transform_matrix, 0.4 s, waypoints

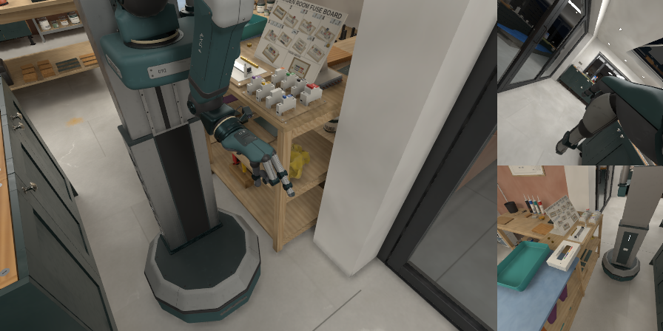R 450 59 1023, 47 8 -88, 88 6 48, 72, tips 15 -12 123, 16 105 124, 6 45 81. Base. Camera 781 -210 1486, -62 39 -68, 56 83 -3
matrix: -0.088 0.876 0.474 0.450 0.995 0.058 0.079 0.059 0.042 0.479 -0.877 1.023; gripper: 0.072; thumb: 0.015 -0.012 0.123; index: 0.016 0.105 0.124; middle: 0.006 0.045 0.081
base: 0.000 0.000 0.000

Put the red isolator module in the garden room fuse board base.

matrix: -0.140 0.882 0.450 0.449 0.989 0.105 0.100 0.079 0.041 0.459 -0.887 1.021; gripper: 0.056; thumb: 0.015 -0.001 0.124; index: 0.016 0.089 0.125; middle: 0.006 0.044 0.074
